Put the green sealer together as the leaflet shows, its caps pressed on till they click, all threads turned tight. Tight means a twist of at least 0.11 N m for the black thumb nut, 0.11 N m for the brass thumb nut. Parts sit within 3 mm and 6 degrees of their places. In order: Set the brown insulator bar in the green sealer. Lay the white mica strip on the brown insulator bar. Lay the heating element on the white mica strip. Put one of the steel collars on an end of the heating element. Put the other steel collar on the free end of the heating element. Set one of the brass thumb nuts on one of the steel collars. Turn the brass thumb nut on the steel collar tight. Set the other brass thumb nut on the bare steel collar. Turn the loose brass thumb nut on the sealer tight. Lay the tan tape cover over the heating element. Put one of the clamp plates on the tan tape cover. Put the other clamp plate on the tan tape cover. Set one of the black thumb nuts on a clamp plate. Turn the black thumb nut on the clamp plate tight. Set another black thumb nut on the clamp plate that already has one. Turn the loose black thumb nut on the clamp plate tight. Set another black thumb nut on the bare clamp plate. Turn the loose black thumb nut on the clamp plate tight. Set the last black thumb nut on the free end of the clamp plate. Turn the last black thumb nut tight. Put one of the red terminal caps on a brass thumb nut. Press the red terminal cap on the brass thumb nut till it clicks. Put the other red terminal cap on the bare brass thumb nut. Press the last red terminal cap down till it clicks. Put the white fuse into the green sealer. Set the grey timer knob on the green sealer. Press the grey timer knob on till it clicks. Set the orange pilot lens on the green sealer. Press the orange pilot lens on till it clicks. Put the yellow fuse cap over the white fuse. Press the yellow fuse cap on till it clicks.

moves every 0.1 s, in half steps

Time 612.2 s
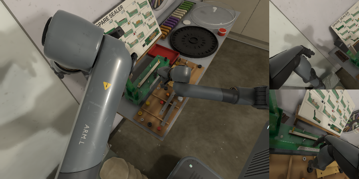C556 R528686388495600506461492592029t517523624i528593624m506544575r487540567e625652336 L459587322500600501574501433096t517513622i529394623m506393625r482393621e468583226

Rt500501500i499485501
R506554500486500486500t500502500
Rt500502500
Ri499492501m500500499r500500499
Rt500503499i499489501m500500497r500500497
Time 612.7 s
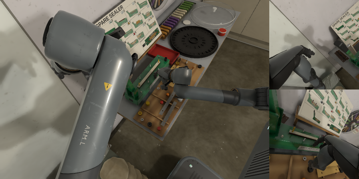C556 R528686388494599508461490592029t517523624i528594624m506544575r487540567e625652336 L459587322500600501574501433096t517513622i529394623m506393625r482393621e468583226

hold
Rm500500497r500500497
Rm500500497r500500497
Rm500500497r500500497
Rm500500497r500500497
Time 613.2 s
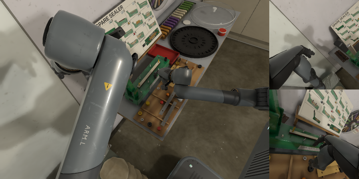C556 R528686388494599508461490592027t517526623i528595624m506544570r487540561e625652335 L459587322500600501574501433096t517513622i529394623m506393625r482393621e468583226

Rm500500497r500500497
Rm500500497r500501498
Rm500500497
Rm500501498r500501499
Rr500501499
hold
Ri499487502
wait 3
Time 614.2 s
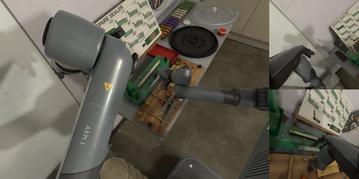C556 R528686388494600508461490592027t517526623i528595624m506545565r487542558e625652336 L459587322500600501574501433096t517513622i529394623m506393625r482393621e468583226

hold
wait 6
R507586504476500479500
R508614506467500473500e470496516
R493508510499500499500t500501500
Rt500498500m500500502r500500502
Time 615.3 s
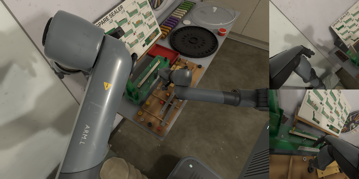C556 R527686388492599511462487591023t517526623i527587625m506545565r487542558e626653335 L458588323500600501574500433096t517513622i529394623m506393625r482393621e468583226

Rt500491501i499490501m500500505r500499505
Rt500486501i500497500m500499508r500500506
Ri500498500m500499508r500500506
Rt500501500i500498499r500499505
R500506503491498492500i499492500
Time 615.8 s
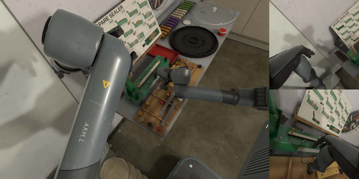C556 R527686389494599509462490592032t517516624i527586625m506543575r487541566e625652335 L458588323500600501574500433096t517513622i529394623m506393625r482393621e468583226

R500498503486498489500i499488500r500499501
R503496500484498487500t500504500
R506496497486498489500i499488500
R504494499493498493500t500502500
Rt500502500i500495500
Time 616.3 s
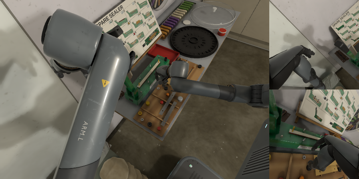C556 R528685388502600499460502592020t517521624i526572625m506543575r487540567e622652338 L458588323500600500574500433096t517513622i529394623m506393625r482393621e468583226

R500498500499500499500t500501500
R499500501t500505499i499494499m500500498r500500498
Rt499500500i500499500m500501500r500500501
Rt500504499i500496499m500500499r500500499
Rt500500501i500502500m500500501r500500501
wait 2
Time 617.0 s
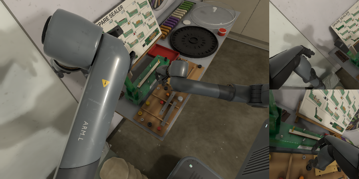C556 R528684388502600498460503592015t517524624i525568624m506544575r487540566e621652338 L458588323500600500574500433096t517513622i529394623m506393625r482393621e468583226

R501510499501500501500t500499500
R503522497
R506534497503500503500
R504538496504500504500
R504530496
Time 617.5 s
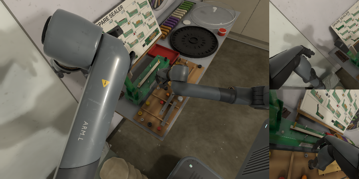C556 R529691388500600500460500592016t517524624i526569625m506544575r487540567e623652336 L458588323500600500574500433096t517513622i529394623m506393625r482393621e468583226

R501514499
R500504500
hold
hold
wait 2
R501510501
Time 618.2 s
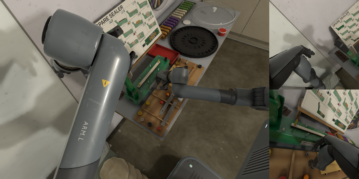C556 R529693388500600500460500592016t517524624i526569625m506544575r487540567e624653335 L458588323500600500574500433096t517513622i529394623m506393625r482393621e468583226

R501518501500502500500
R500520500
R500518500
R500512500
R501506499
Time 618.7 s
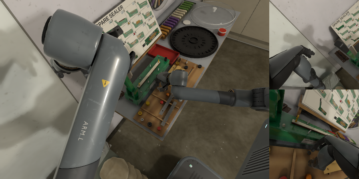C556 R529697388500600500461500592016t517524624i526569625m506544575r487540567e624653334 L458588323500600500574500433096t517513622i529394623m506393625r482393621e468583226

R501502493
R500500486
R501500482
R503500483
R501500484
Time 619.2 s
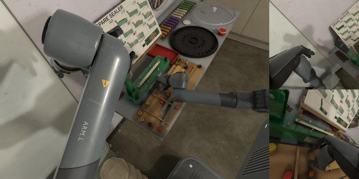C556 R529698384500600501461499592016t517524624i526569625m506544575r487540567e625653333 L458588323500600500574500433096t517513622i529394623m506393625r482393621e468583226

R500500483
R501500482e504500499
R503500483
R501500484
R500500483
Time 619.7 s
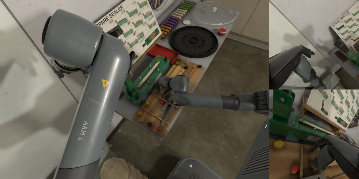C556 R530698380500600501461499592016t517524624i526569625m506544575r487540567e626654331 L458588323500600500574500433096t517513622i529394623m506393625r482393621e468583226

R500500483
R501500484
R501500490
hold
R500492503
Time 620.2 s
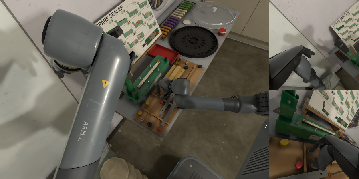C556 R530697377500600501461499592016t517524624i526569625m506544575r487540567e626654330 L458588323500600500574500433096t517513622i529394623m506393625r482393621e468583226

R500484506
R500474506
R501468504
R500474503
R500484500
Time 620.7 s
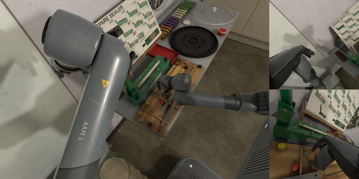C556 R530691378500600501461499592016t517524624i526569625m506544575r487540567e626654331 L458588323500600500574500433096t517513622i529394623m506393625r482393621e468583226

R500490500
R500496500
hold
hold
hold
R511500506
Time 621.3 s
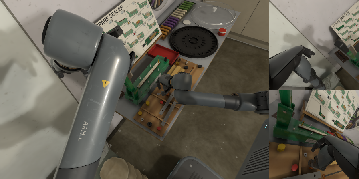C556 R530690378500600500461500592016t517524624i526569625m506544575r487540567e626654331 L458588323500600500574500433096t517513622i529394623m506393625r482393621e468583226

R523502514499500499500
R540504523
R557504531496500499500
R569504538496500499500e555486507
R579506545496500499500e561480510
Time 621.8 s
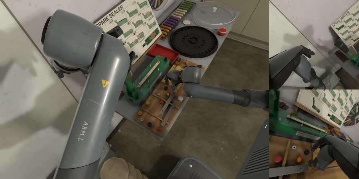C556 R544691386501600498461502592016t517524624i526569625m506544575r487540567e635652331 L458588323500600500574500433096t517513622i529394623m506393625r482393621e468583226

R582508548494500497500
R582506548494500497500
R579506545
R574504542497500497500
R562504534497500497500
